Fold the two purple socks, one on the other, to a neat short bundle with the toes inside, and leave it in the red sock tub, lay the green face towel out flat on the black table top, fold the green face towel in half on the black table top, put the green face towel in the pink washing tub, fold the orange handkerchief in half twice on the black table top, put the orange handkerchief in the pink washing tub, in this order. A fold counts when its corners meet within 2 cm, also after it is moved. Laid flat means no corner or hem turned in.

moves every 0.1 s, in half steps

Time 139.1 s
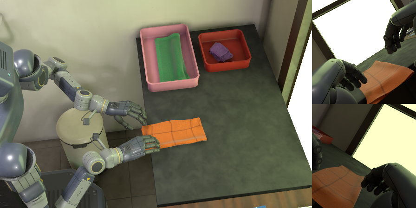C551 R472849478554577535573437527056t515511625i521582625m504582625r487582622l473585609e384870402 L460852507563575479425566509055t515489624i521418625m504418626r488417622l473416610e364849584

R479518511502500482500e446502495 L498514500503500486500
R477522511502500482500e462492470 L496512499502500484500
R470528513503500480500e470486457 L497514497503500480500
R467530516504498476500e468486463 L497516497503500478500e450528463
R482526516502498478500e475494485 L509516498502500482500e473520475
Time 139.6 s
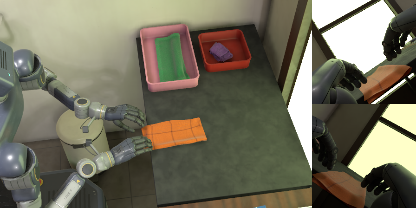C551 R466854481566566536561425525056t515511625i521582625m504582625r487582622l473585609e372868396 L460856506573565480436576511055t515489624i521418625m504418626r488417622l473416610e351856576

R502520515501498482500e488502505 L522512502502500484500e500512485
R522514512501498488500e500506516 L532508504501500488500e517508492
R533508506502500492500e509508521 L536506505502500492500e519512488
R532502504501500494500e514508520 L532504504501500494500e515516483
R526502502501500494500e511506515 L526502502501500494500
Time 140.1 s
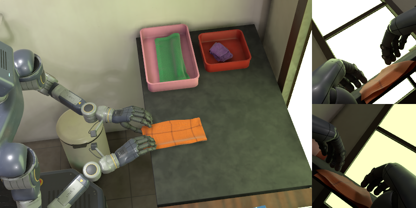C551 R472858484574556538550417525056t515511625i521582625m504582625r487582622l473585609e372870399 L468858507581556481445583512055t515489624i521418625m504418626r488417622l473416610e354859572

R516502500 L516500502
hold
hold
hold
R496496499t500504500i500495500m500495500r500495500l500495500 L497496497t500495500i500505500m500505500r500505500l500504500
R496494499e509498490
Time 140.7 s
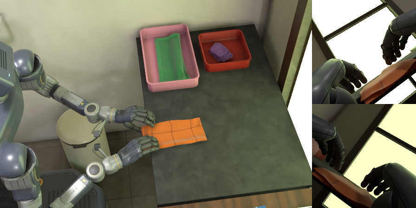C551 R474858484575555538549416524054t515512625i521581625m504581625r487581622l473584609e373870400 L471858508581555481446584512054t515488625i521419625m504419626r488418622l473416610e355860570

R496494501t500504500i500495500m500495500r500495500l500495500e514496487 L497496497i500505500m500505500r500505500
R496496501t500504500i500495500m500495500r500494500l500495500e511496490 L497494497t500496500i500505500m500506500r500505500l500503500
R496496499t500504500i500495500m500495500r500494500l500495500 L495494497t500496500i500505500m500506500r500505500l500503500
R496496499t500504500i500495500m500495500r500494499l500495500 L495496497t500496500i500505500m500506500r500505500l500503500
R496496499t499505500i500495500m500495500r500494499l500495500 L497496497t500496500i500505500m500506500r500505500l500503500
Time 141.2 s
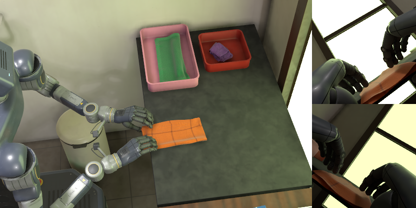C551 R473857484575555538549416524040t516518625i521573625m504573625r487572622l473575609e375869398 L470857507581555481446584512038t515481625i521428625m504429626r488427622l473422610e355860571

R494496499t499505500i500495500m500495500r500494500l500495500 L497496497t500496500i500505500m500506500r500505500l500503500
R494496499t500505500i500495500m500495500l500495500 L497494497t500495500i500505500m500506500r500505500l500504500
R496494499t500506500i500495500m500495500r500495500l500495500 L496494499t500495500i500505500m500506500r500505500
Rt500506500i500495500m500495500r500494500l500495500 L496496499t500495500i500505500m500506500r500505500l500504500
R496496501t500506500i500494500m500495500l500495500 L495496497t500495500i500505500m500506500r500505500l500504500
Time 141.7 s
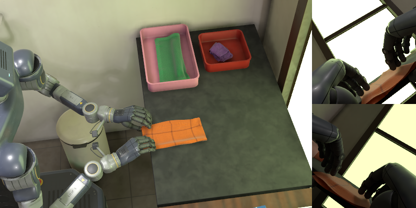C551 R472856484575555538549416525024t515526625i521565626m504565625r487564622l472567609e375869397 L469856506581555481446584512023t515475625i521435625m504438626r488434622l472427610e355860571

R494496499t500506500i500494500m500495500r500495500l500495500 Lt500495500i500505500m500506500r500505500l500504500
R494494499t500506500i500494500m500495500r500494500l500495500 L497496497t500495500i500505500m500506500r500505500l500505500
Rt500506500i500494500m500495500l500495500 L497494497t500495500i500505500m500506500r500505500l500505500
R496496499t500506500i500494500m500495500r500494500l500495500 L495494497t500495500i500505500m500506500r500505500l500506500
R496496499t500506500i500494500m500495500r500494500l500495500 Lt500495500i500505500m500506499r500505500l500506500
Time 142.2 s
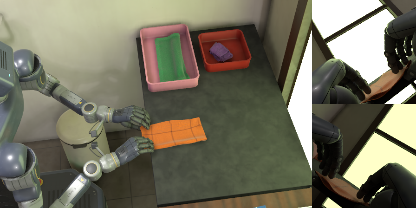C551 R471855484575555538549416524007t515535625i521556626m504557625r487556622l472560609e375869397 L469855506581555481446584512008t516467625i521443626m504446626r488442622l472435610e356859572

R496496499t500506500i500494500m500495500r500494500l500495500 L496496499t499495500i500506500m500507499r500505500l500506500
R496496499t500506500i500494499m500495500r500494500l500495500 L497496497t499494500i500506500r500505500l500506500
R496496501t500507499i500493498m500495499r500495500l501495500 L497496497t500494499i500506499r500505500l500506500
Rt500508499m500494500l501495500 L497498497t500493499i500506498m501503498r500506500l500506500
R498498500t500507499i500496499m500499500l500495500 Lt500492499r500505500l500506500
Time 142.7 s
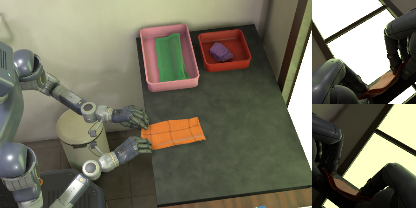C551 R471855484575555538549416524000t515539626i521552626m504551626r487547622l472552609e376869396 L468855505581555481447584512000t515463625i521449626m504450627r487450622l472444610e356859572

Rt501517494i499490496m500497498l500497500 Lt501490497i500505498m501504498l501507499
Rt503529487i498483493m500493495 Lt502479492i499512496m500508497
Rt504537481i497478490m501490494 Lt503468484i498518492m501512494
Ri497478490 Lt504466483i497520491m501512494l500501500
hold
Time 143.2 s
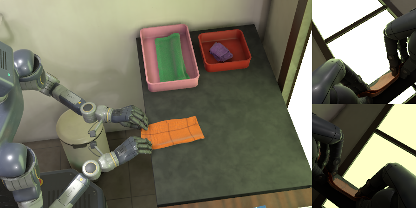C551 R471854484575555538549416524000t515542625i523552626m504551625r487547622l472549609e376869396 L468854505582555481447584512000t516460625i522448626m506451626r487453622l473451609e356859572

Li497520491
Lm499512494
hold
hold
hold
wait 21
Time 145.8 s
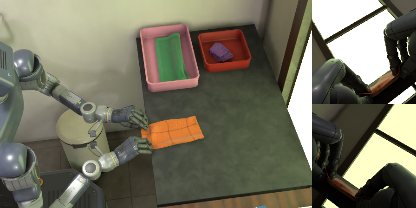C551 R471855484575555538549416524000t515542625i522552626m505551625r487547622l472549609e376869396 L468854505581555481447584512000t516460625i521448626m508451626r487453622l472451609e356859572

R500496498 L500500500
R507488498499500506500 L505490503499500506500
R512480501499500512500 L511482505497500512500
R518472501498502518500t504531484i497480491m500491495e530508526 L517472506498500518500
R520468501497502522500t504532484m500490495e542506529 L519466507499498520500
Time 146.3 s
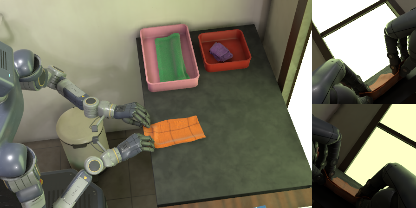C551 R473851484570561537556421525000t515542625i522552626m505551625r487547622l472549609e380869399 L470852506577561480440579511000t516460625i522448626m508451627r487453622l472451609e364855577

R520468503496500524500t504533483i497479490e567496519 L519462505498498522500
R526464502495498528500i498478490e611474493 L525462506497500528500
R532460504497500530500t505533483e639450481 L531460508497500530500
R539460508496502532500e641432488 L537462509497500534500
R544464507495500536500e630424500 L541464510497500536500
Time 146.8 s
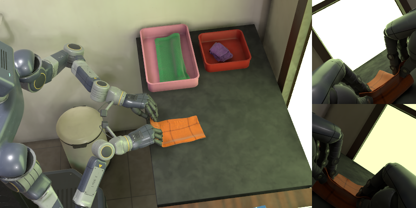C551 R482842487548580535577442528000t514543625i521553626m505551626r487547622l472549609e409860399 L478842507555581478419557510000t516460625i522448626m508451627r487453622l472451609e388833589

R546466507495500538500e611422510 L541468510495498536500
R546472507495500538500e593422515 L543472511495498538500
R548480508495500536500e576428519 L545480511495500538500
R549488508497502536500 L545488511495500538500
R551498509496502538500 L547498512495498538500
